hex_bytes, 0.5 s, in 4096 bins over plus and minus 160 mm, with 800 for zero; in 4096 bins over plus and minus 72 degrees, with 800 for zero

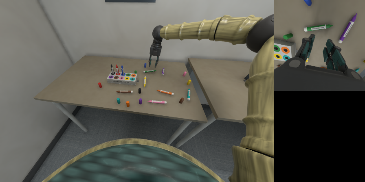R 138 404 711, -4 100 2, 97 5 -23, 38. Base. Camera 518, 0 72 69, 100 0 0

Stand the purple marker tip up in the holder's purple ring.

B36C378FB7DB5B3846A97800800800
